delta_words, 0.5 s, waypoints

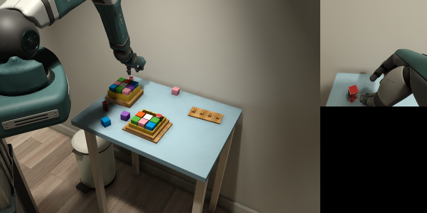R -118 642 1175, -29 87 39, 80 0 60, 18, tips 15 24 124, 15 70 126, 7 43 74. Base. Camera 743, 1 59 81, 100 -2 0

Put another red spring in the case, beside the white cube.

R left 5 away 9 tipaway 1 close 1t500500500i500500500m500500500 B500500500
